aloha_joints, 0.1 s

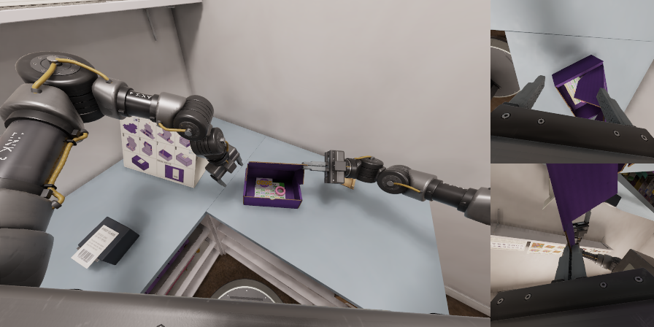R joints 65 57 -94 96 5 51 31, 514 -187 234, 2 100 1, -82 2 -57, 2. L joints 103 20 -110 114 -58 -10 55, 512 75 176, 24 -22 -94, 76 -56 33, 92. Torso joints 767. Base. Head 3 48. Camera 129 5 661, 67 3 -74, 5 -100 0
[1.791, 0.341, -1.925, 1.982, -1.015, -0.175, 0.964, 0.83, 1.143, 1.002, -1.646, 1.671, 0.094, 0.886, 0.543, 0.02, 0.767, 0.000, 0.000, 0.000, 0.052, 0.838]

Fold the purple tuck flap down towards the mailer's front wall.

[1.731, 0.399, -1.900, 1.853, -0.971, -0.040, 1.050, 1.00, 1.145, 1.001, -1.648, 1.669, 0.088, 0.885, 0.541, 0.00, 0.768, 0.000, 0.000, 0.000, 0.052, 0.838]
